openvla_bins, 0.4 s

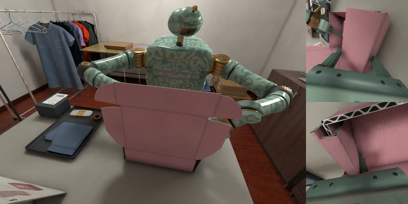R -97 174 642, -10 98 20, 98 13 -13, 13. L 164 141 559, -72 51 47, 67 68 29, 90. Base. Camera 1266, 4 -84 -54

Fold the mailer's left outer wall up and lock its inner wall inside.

128 128 128 128 128 128 22 126 136 134 123 151 91 179 128 128 128
